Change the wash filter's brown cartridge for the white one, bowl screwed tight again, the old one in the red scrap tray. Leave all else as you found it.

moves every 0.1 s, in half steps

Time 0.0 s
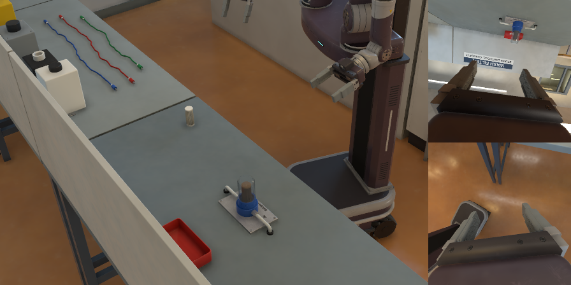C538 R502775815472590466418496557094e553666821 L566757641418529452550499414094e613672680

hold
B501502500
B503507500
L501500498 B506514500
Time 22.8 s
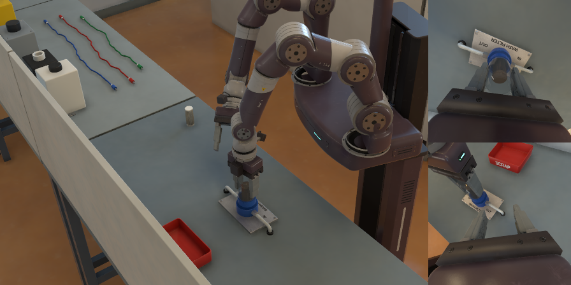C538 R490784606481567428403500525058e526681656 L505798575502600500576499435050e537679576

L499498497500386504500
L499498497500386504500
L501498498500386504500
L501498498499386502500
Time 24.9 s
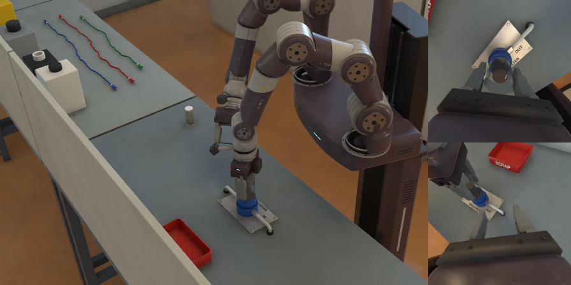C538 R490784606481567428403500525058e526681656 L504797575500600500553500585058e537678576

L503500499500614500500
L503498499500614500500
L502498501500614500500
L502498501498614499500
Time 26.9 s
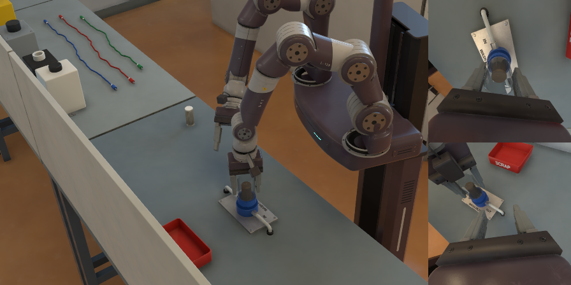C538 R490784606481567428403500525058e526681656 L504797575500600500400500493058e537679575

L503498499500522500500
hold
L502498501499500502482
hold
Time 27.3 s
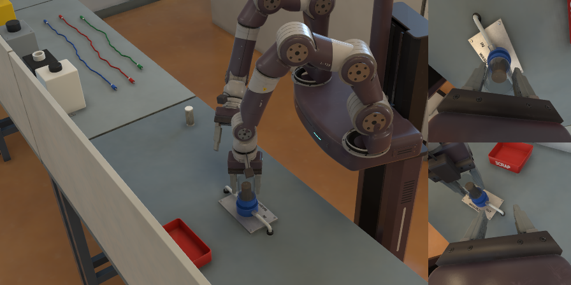C538 R490784606481567428403500525058e526681656 L504797575500600500401500511058e537678575

hold
hold
L500498500500488500500
L500498500500448500500
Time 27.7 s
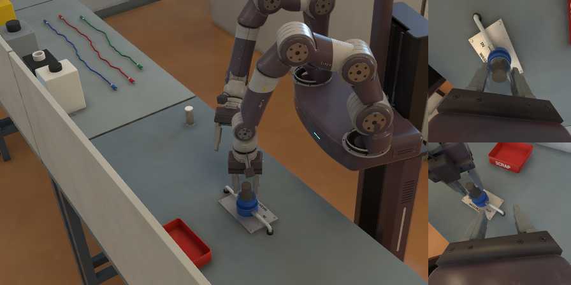C538 R490784606481567428403500525058e526681656 L504797575500600500400500508050e537678575

L500498500500408500500
L500498500500390500500
L500496500502386501500
L500496500502384501500
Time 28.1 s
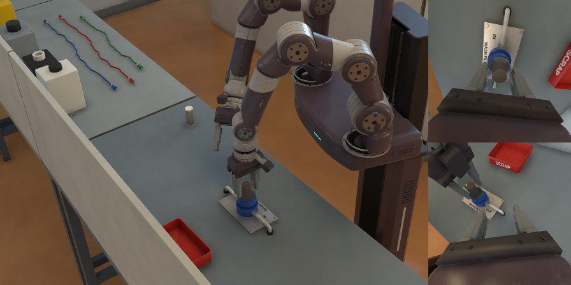C538 R490784606481567428403500525058e526681656 L505797575500600500414500448050e538678575

L500496500502384501500
L497496501502384501500
L498494499502384501500
L498494499504386501500
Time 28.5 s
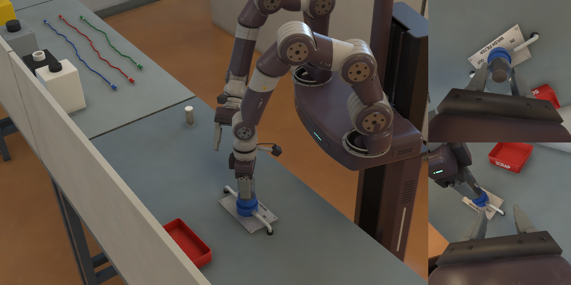C538 R490784606481567428403500525058e526681656 L505797575501600499492499400050e537678576

L498494499504386501500
L498494499504384501500
L498492499503384503500
L498492499503384503500
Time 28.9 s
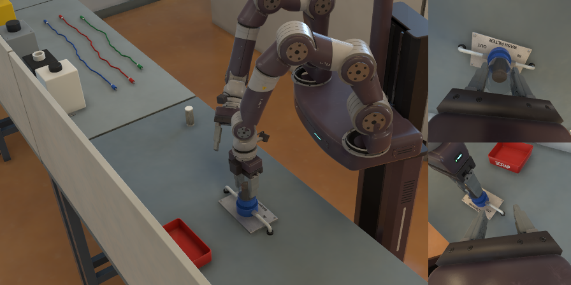C538 R490784607481567428403500525058e526681656 L505797575501600499568499427050e537678576

L498492499501384503500
L498492499501384503500
L499490497501386503500
L499490497501386503500
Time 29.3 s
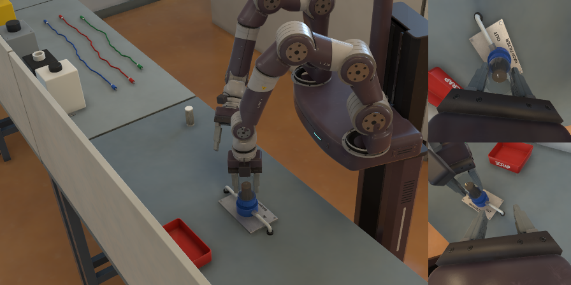C538 R490784606481567428403500525058e526681656 L505797575502600500600498502050e537678576

L499490497500384504500
L499490497500384504500
L499488497501384503500
L501488498499384502500
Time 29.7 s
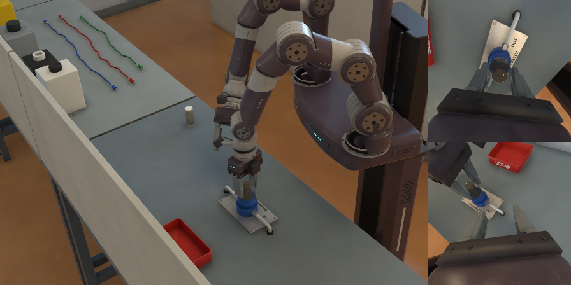C538 R489784606481567428403500525058e526681656 L504797575501600500565499576050e538678575

L501488498499396502500
L503498499499438502500
L500500500500478500500
L502498501
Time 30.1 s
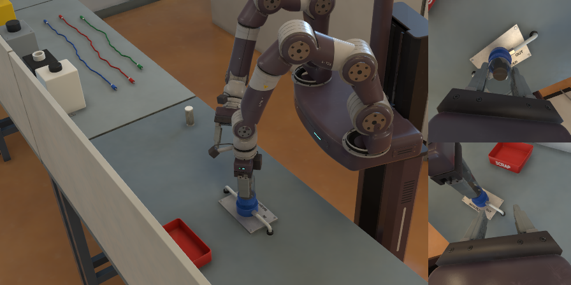C538 R490784606481567428403500525058e526681656 L504796575500600500521500598050e538677575

hold
L502496501
L502488501500496500500
L502476501500492500500
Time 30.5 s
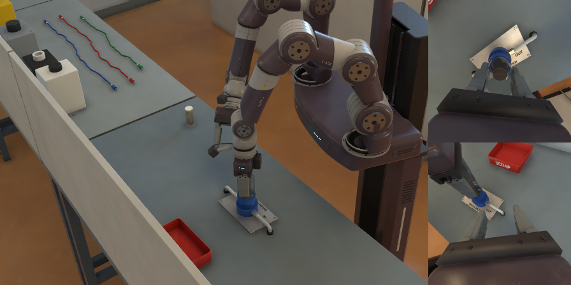C538 R490784606481567428403500525058e526681656 L504795575500600500520500598050e539677575

L503458499500494500500
R505500498 L503444499
R516502483497500501500 L504436501
R529506464495500502500 L505438493500498500500
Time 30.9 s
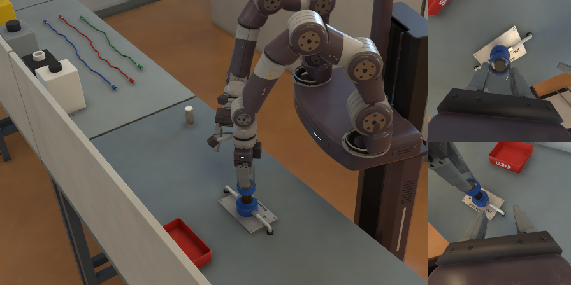C538 R491784605481567428403500525058e526682655 L504784575500600500518500598050e545670576

R546514443490500503500 L509448467500494500500
R558520426488500504500 L515462435500488500500
R554524414488500504500 L520480413500484500500
R540530411490500503500 L522494403498482499500
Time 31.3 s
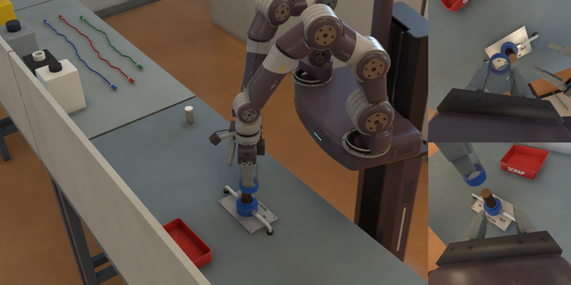C538 R501788590480561423403500525058e530688647 L507776564500600501510499599050e552666570

R519536411493500501500 L522500401498482499500
R501540416 L521500409498484499500
R491532432497500501500 L517500431498488499500
R490520451 L511498457498492499500
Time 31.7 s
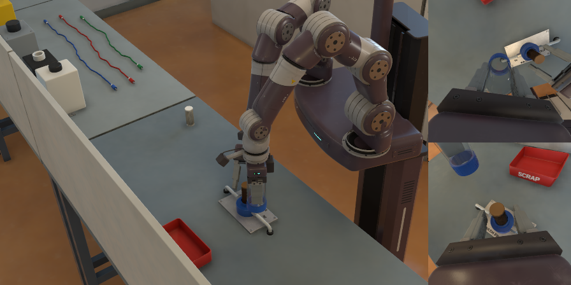C538 R503795574480558421403500525058e530698635 L510776547500600501499499600050e553666562

R492510471 L507498481
R497504486
R500500496
hold
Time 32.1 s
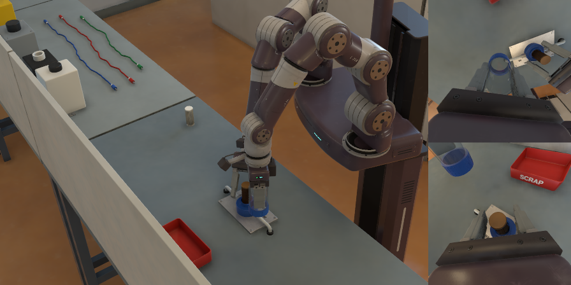C538 R501798568479558421403500525058e530700632 L511776543500600500497500600050e554666561

hold
R499498502500500500462
hold
hold
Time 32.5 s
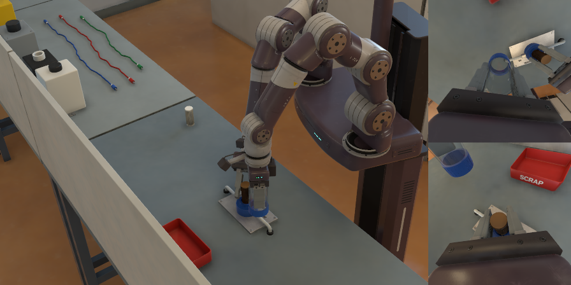C538 R501798568479558421403500525032e530700632 L511776543500600500497500600050e554666561

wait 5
L501496503
L502496505
hold
hold
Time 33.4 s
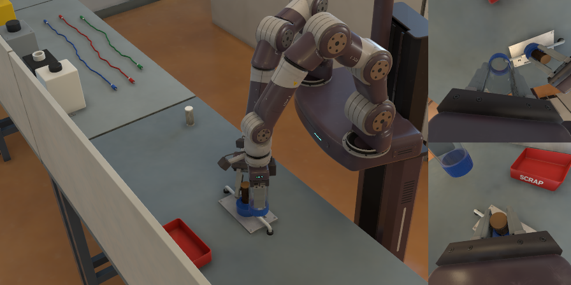C538 R501798568479558421403500525032e530700632 L511776543500600500497500600050e554666561

R501496503
R501488503
R501478503
R501462503
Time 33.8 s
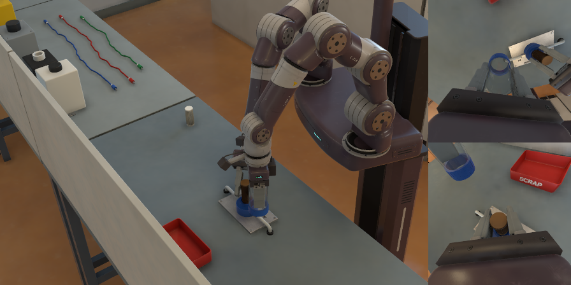C538 R501795568479558421403500525032e530699633 L511776543500600500497500600050e554666561

R496450499
R476442484500502500500
R452444468500504500500
R429464452500506500500
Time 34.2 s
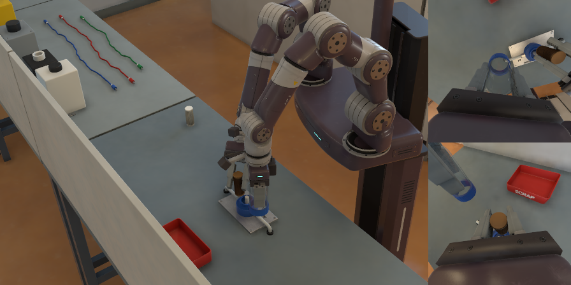C538 R496785564478558421404500527032e531691635 L511776543500600500497500600050e554666561

R415486442499508502500
R408498439499510502500
R408498439499510502500
R410498440499510502500
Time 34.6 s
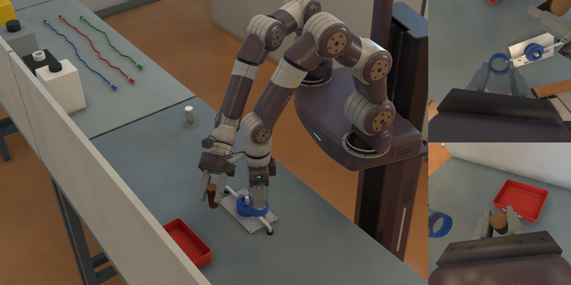C538 R475783550473558423406500533032e523697628 L511776543500600500497500600050e554666561

R409498442499508502500
R409502442499508502500
R413510443499510502500
R432536455
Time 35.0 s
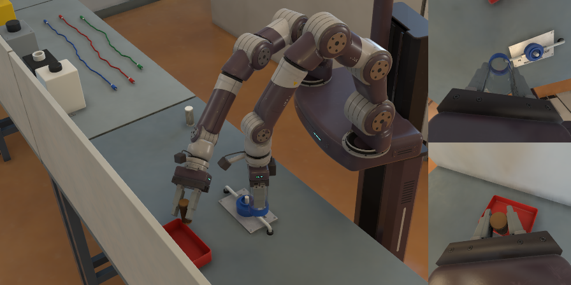C538 R456785537469558425408500538032e513706619 L511776543500600500497500600050e554666562

R454562471499506502500
R477574487
R495572496
R502558501
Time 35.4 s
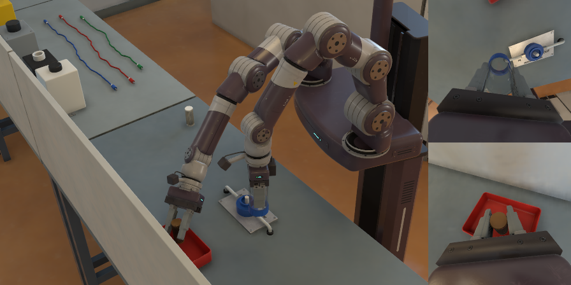C538 R451800534467558425408499540032e509722615 L511776543500600500497500600050e554666562

R503542503498500499500
R505528504
R503518503
R504508501
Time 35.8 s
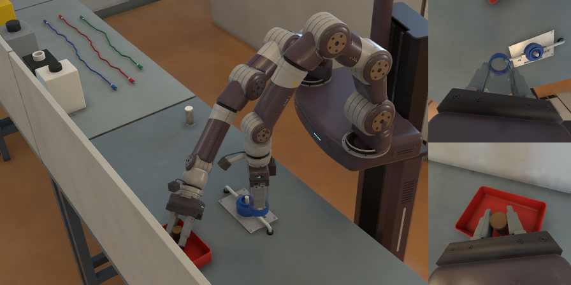C538 R451805534467557425408500540032e508728615 L511776543500600500497500600050e554666561

R503504503
hold
hold
R503504503500500500516
hold
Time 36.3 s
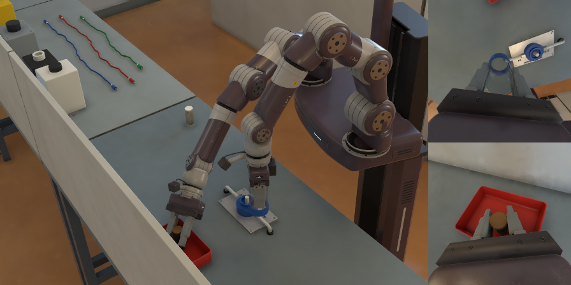C538 R451806534467557425408500540043e508729615 L511776543500600500497500600050e554666561

hold
hold
R503492503
R504482506
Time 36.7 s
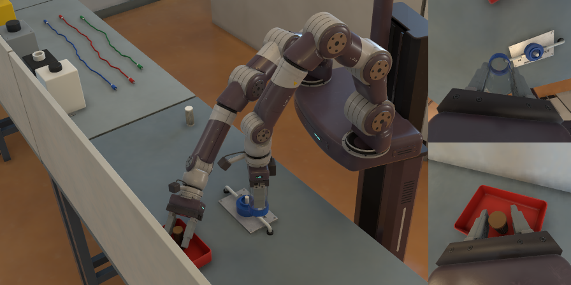C538 R451806534467557425408500540048e508729615 L511776543500600500497500600050e554666561

R504468510
R506450513
R509434525
R511418543503504499500
